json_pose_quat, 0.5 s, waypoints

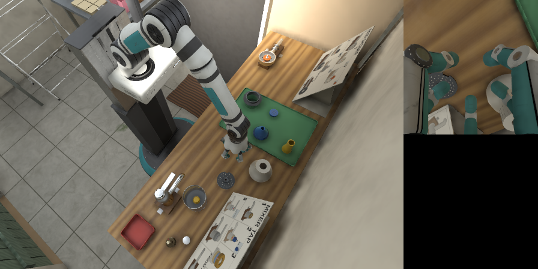R 581 -40 106, 0 1 -100, 100 -6 0, 59, tips 0 -37 146, 36 -12 146, 22 30 146, -22 30 147, -37 -12 146. Base. Camera 721 -396 1066, -30 33 -90, 84 54 -8
{"arm": {"position": [0.581, -0.040, 0.106], "rotation": [0.003, -0.728, -0.686, -0.002], "gripper": 0.059, "thumb": [0.000, -0.037, 0.146], "index": [0.036, -0.012, 0.146], "middle": [0.022, 0.030, 0.146], "ring": [-0.022, 0.030, 0.147], "little": [-0.037, -0.012, 0.146]}, "base": [0.000, 0.000, 0.000]}

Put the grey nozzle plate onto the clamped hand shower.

{"arm": {"position": [0.604, -0.161, 0.077], "rotation": [0.003, -0.746, -0.666, 0.000], "gripper": 0.060, "thumb": [0.000, -0.038, 0.146], "index": [0.037, -0.012, 0.146], "middle": [0.022, 0.031, 0.146], "ring": [-0.022, 0.031, 0.147], "little": [-0.037, -0.012, 0.147]}}
